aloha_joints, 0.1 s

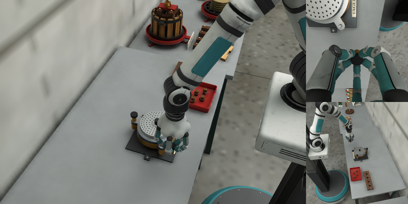R joints -32 24 125 1 31 -99, 418 230 168, 0 0 -100, -65 76 0, 23, tips 0 -20 145, 19 -6 145, 11 16 145, -12 16 145, -19 -7 144. Torso joints 833. Base. Camera 230 870 1010, 27 -67 -69, -92 -39 2
[-0.566, 0.424, 2.174, 0.010, 0.541, -1.726, 0.15, 0.000, -0.020, 0.145, 0.019, -0.006, 0.145, 0.011, 0.016, 0.145, -0.012, 0.016, 0.145, -0.019, -0.007, 0.144, 0.833, 0.000, 0.000, 0.000]

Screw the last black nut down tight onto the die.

[-0.493, 0.425, 2.147, 0.008, 0.570, -2.181, 0.06, 0.000, -0.003, 0.136, -0.006, 0.002, 0.129, -0.004, -0.005, 0.129, 0.004, -0.005, 0.129, 0.004, 0.002, 0.129, 0.833, 0.000, 0.000, 0.000]
